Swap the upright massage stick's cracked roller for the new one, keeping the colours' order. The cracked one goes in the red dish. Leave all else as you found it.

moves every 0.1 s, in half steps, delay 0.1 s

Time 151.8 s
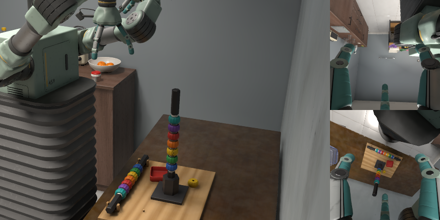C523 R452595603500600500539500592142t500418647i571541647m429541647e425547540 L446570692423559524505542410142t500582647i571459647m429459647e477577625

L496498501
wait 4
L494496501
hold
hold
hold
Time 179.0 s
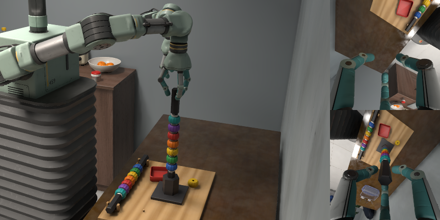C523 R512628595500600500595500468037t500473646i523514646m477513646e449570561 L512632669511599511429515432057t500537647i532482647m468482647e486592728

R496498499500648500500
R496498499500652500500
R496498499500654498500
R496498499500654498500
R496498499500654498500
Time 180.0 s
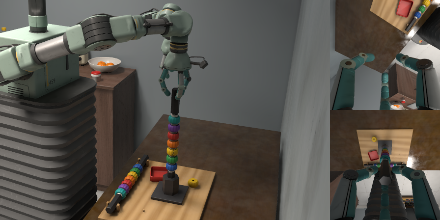C523 R512628595500600500421500439037t500473646i523514646m477513646e450571560 L512632669511599511429515432057t500537647i532482647m468482647e486592728

R496498499500654500500
R494498499500654498500
R496496499500654498500
R496496499500654500500
R496498499500654500500
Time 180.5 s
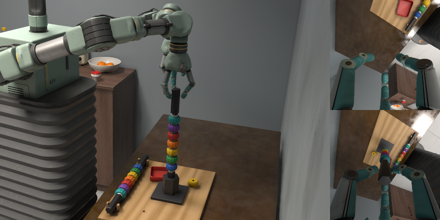C523 R512628595500600500410500544037t500473646i523514646m477513646e450571560 L512632669511599511429515432057t500537647i532482647m468482647e486592728

R496498499500654500500
R496498499500652500500
R496498499500652500500
R494498499500654500500t500504500i498498500m503498500
R494498499500654500500i497498500m504498500
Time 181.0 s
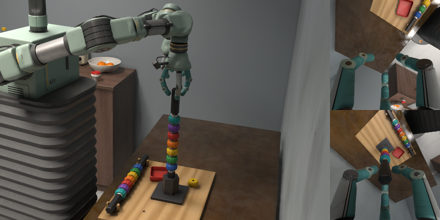C523 R512628595500600500499500600037t500473646i523514646m477513646e450572560 L512632669511599511429515432057t500537647i532482647m468482647e486592728

R494498499500646500500t500504500
R496498499500604500500t500504500i497498500m504498500
R496498499500558500500t500504500i497498500m504498500
Rt500504500i497498500m504498500
R496498499500496498500t500504500i497498500m504498500
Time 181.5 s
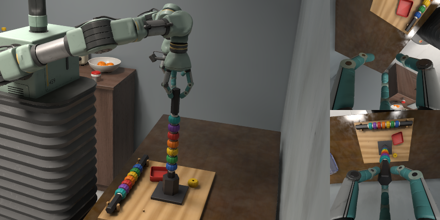C523 R512628595499600500577500564027t500479646i519511646m482511646e451572560 L512632669511599511429515432057t500537647i532482647m468482647e486592728

R496498499500450498500t500499500i497498500m499500500
R496498499500402500500i496498501m499500500
R496498499500366500500t500505498i495497498m507496497
R496498499500352500500t500511496i491494495m514493494
R496498499500348500500t500512495i490493493m516493492
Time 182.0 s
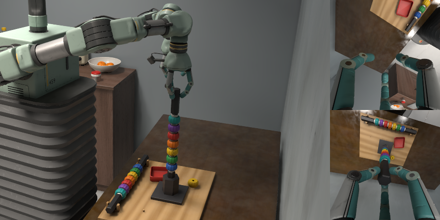C523 R512628595500600500545500589024t500479647i516510647m481510647e450572560 L511632669511599511429515432057t500537647i532482647m468482647e486592728

R496496499500346500500t500512495i489492493m516492492
R496496499500346500500t500513494i487491492m516490491
R496496499500346500500t500513494i485491491
R494496499500346500500
R494496499500346500500
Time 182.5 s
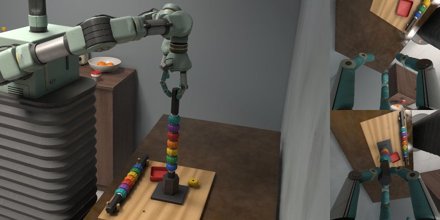C523 R512628595500600500440500580021t500481646i516509646m484510646e450571560 L512632669511599511429515432057t500537647i532482647m468482647e486592728

R496496499500346500500
R496496499500348500500
R496496499500348500500
R496496499500346500500
R496496499500346500500
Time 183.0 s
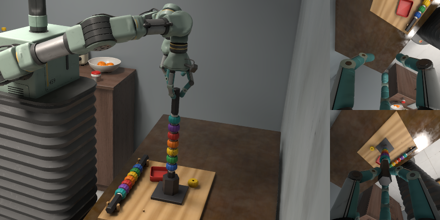C523 R512628595500600500402500482021t500481646i516509646m484510646e450570560 L512632669511599511429515432057t500537647i532482647m468482647e486592728

R496496499500346500500
R496496499500346500500
R494496499500346500500
R494496499500346500500
R494496499500346500500
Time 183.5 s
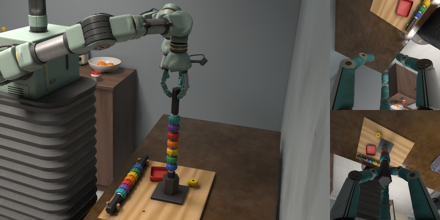C523 R512628595500600500473500404021t500481646i516509646m484510646e450570561 L512632669511599511429515432057t500537647i532482647m468482647e486592728

R496496499500346500500
R496496499500346500500m515489491
R496496499500346500500
R496496499500354500500t500510496i489493494m511491494
R496496499500396500500t500503498i496498498m504497498
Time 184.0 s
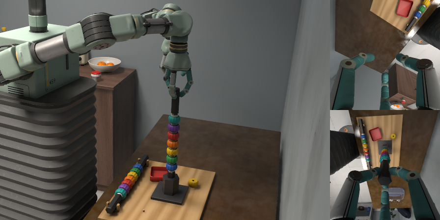C523 R512628595500600500575500433021t500481646i516509646m484510646e449569561 L512632669511599511429515432057t500537647i532482647m468482647e486592728

R496496499500444500500t500499500i501500500m500501500
Rt500498500i502501500m499501500
Rt500497500i503501500m498502500
Rt500496500i504502500m497502500
Rt500495500i505503500m495503500
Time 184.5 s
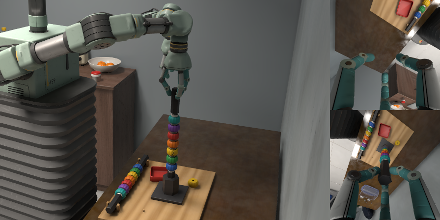C523 R512627595500600500596500474026t500479646i518511646m482511647e449569561 L512632669511599511429515432057t500537647i532482647m468482647e486592728

hold
hold
Rt500499500
hold
hold
R496498499500550500500
